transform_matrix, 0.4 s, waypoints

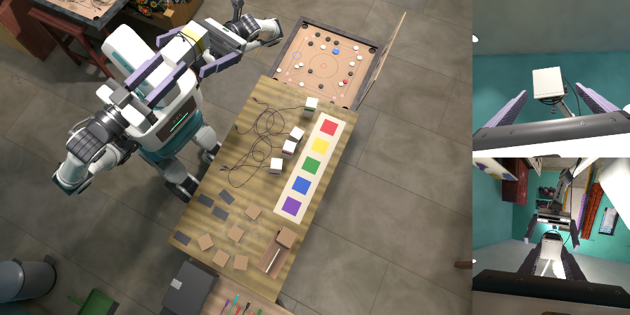R 300 -1 820, 0 100 -1, -100 0 0, 48. L 300 30 807, 0 -88 48, -100 0 0, 127. Base. Camera 719 -214 1416, -26 20 -95, 77 64 -7
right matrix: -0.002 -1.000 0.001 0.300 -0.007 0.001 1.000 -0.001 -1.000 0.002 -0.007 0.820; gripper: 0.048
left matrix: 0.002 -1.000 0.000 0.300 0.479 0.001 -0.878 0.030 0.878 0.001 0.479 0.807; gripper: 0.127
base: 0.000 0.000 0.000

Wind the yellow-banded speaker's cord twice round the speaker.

right matrix: -0.002 -1.000 0.001 0.300 -0.001 0.001 1.000 -0.001 -1.000 0.002 -0.001 0.821; gripper: 0.039
left matrix: 0.003 -1.000 0.001 0.299 0.507 0.001 -0.862 0.027 0.862 0.003 0.507 0.807; gripper: 0.087
